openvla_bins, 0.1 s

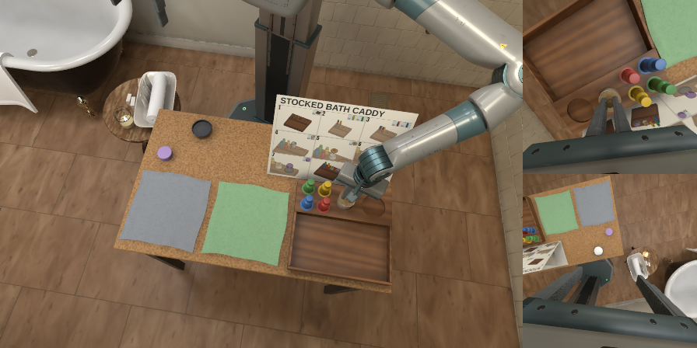R -291 -392 760, -2 38 92, -87 -46 17, 128. L 278 73 1020, -2 38 92, -88 -45 17, 14. Base. Camera 1858, 2 -38 -92

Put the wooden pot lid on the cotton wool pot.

128 128 128 128 128 128 255 128 128 128 128 128 128 55 128 128 128
